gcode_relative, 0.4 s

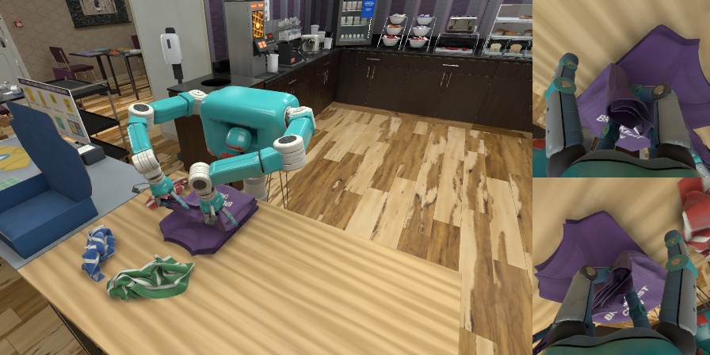R 493 -77 919, -25 2 -97, -97 2 25, 2, tips 0 -15 123, 76 0 122, 0 1 124, -84 0 118. L 477 136 911, -25 0 -97, 97 -3 -25, 4, tips 0 22 122, 75 0 122, 0 5 123, -76 0 122. Base. Camera 1067 671 1590, -73 -41 -55, -48 88 -2

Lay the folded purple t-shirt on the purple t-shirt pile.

T1 G91 G1 X18.5 Y-1.0 Z-24.4 A0.0 B3.4 C0.0 S0.0
T2 G91 G1 X17.3 Y-0.1 Z-21.5 A0.0 B3.5 C-0.1 S0.2
